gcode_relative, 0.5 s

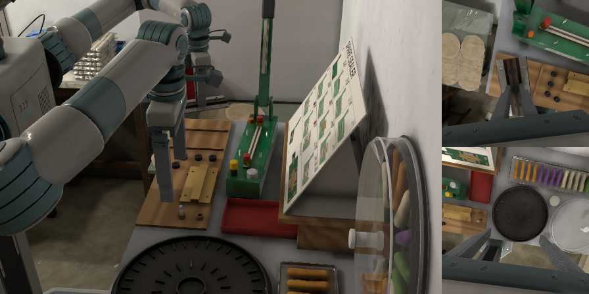R 496 -231 292, 0 0 -100, 0 -100 0, 128. L 454 389 128, 0 0 -100, 34 -94 0, 22. Base. Camera 689 -1047 870, -10 84 -53, 99 10 -3

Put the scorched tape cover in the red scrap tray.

T1 G91 G1 X0.0 Y0.4 Z0.1
T2 G91 G1 X-4.7 Y16.1 Z-62.5 A0.3 B-0.1 C-17.5 S20.2
